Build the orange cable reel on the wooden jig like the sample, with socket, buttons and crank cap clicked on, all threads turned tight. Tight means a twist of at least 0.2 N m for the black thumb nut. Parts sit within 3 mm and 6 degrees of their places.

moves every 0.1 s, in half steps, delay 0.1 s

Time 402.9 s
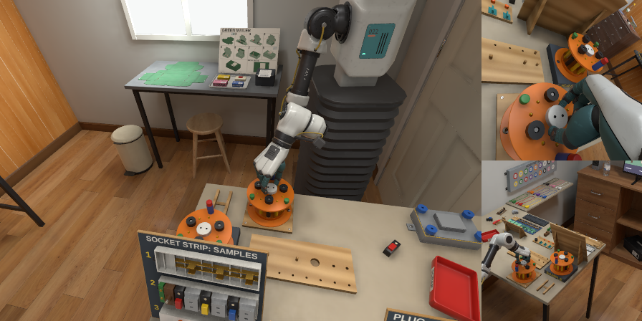C541 R519643382500600500427500432021t515522624i515571625m506545563r490543556l478542551e549631469

R501504502
R501506502
R503506500
R503504500t502513498
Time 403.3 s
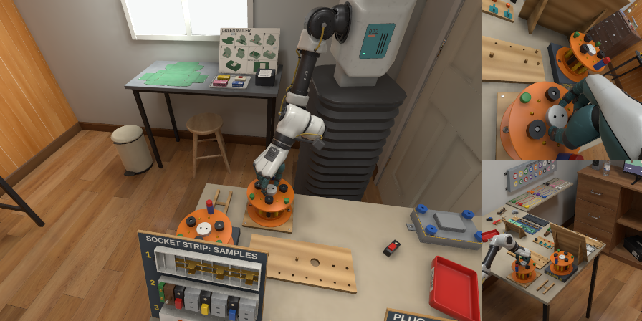C541 R518644382500600500427500431021t515522624i515571625m506545563r490543556l478542551e549632470

R503500500
hold
R503498500
hold
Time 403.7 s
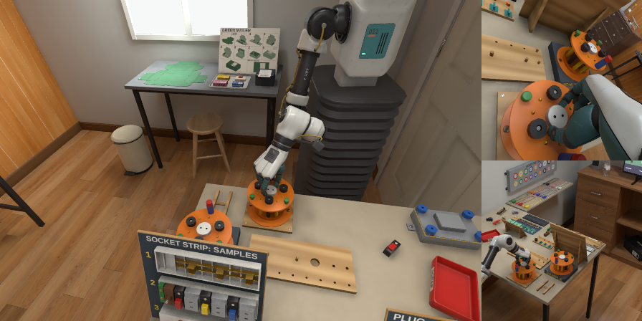C541 R518645382500600500427500431021t516522625i515571625m506545563r490543556l478542551e550632470

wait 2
R503496500t501506499i501494499
R503494500t500499500i500499500
R503490500t500498500i500502500
R502486499t500496500i500504500
R494482495t500494500i500506500m500499503r500499502l500499501
R485482486t500495500m500500506r500497503l501497503
